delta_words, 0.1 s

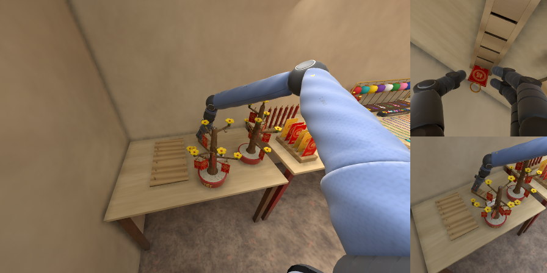R -10 643 870, -15 90 41, -67 22 -71, 53, tips 0 -39 176, 15 37 178, -15 37 178. Base. Head -12 37. Camera 726, 0 61 80, 100 0 0

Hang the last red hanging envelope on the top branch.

R left 5 down 7 away 7 tipaway 0 open 1t500500500i500500500m500500500 B500500500 E501500
